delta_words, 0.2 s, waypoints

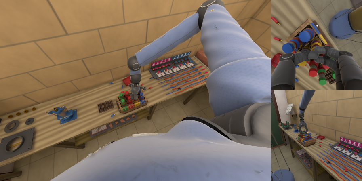R -3 757 433, 0 100 0, -31 0 -95, 0, tips 0 -6 154, 15 3 156, -15 3 156. Base. Head -15 57. Camera 1737, 0 84 54, 100 0 0

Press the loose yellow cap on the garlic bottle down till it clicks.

R right 1 down 1 away 1 tipaway 0t500507498i500495499m500495499 B500500500
